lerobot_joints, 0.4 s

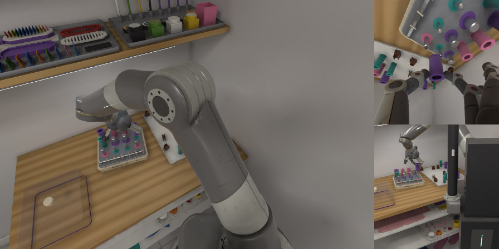R joints -39 37 20 90 -70 68 8, 550 433 153, 47 -18 -86, 51 85 10, 33, tips 0 -30 176, 30 111 168, 0 27 178, -30 114 166. Torso joints 712. Base. Camera 18 159 778, 66 2 -75, 3 -100 0
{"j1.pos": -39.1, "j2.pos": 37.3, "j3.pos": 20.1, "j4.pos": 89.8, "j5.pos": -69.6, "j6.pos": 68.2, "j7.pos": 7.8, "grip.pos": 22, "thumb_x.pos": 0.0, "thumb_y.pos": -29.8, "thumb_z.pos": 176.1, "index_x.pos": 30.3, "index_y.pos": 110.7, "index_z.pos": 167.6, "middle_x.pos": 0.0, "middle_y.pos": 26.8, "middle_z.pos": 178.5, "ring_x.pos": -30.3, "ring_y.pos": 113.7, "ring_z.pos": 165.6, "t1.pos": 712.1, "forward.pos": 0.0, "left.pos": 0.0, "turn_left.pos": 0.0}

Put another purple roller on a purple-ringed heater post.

{"j1.pos": -46.7, "j2.pos": 43.8, "j3.pos": 19.8, "j4.pos": 76.8, "j5.pos": -70.8, "j6.pos": 75.6, "j7.pos": 2.1, "grip.pos": 12, "thumb_x.pos": 0.0, "thumb_y.pos": -26.6, "thumb_z.pos": 175.4, "index_x.pos": 30.3, "index_y.pos": 111.0, "index_z.pos": 167.9, "middle_x.pos": 0.0, "middle_y.pos": 21.4, "middle_z.pos": 177.3, "ring_x.pos": -30.3, "ring_y.pos": 110.1, "ring_z.pos": 167.4, "t1.pos": 712.1, "forward.pos": 0.0, "left.pos": 0.0, "turn_left.pos": 0.0}
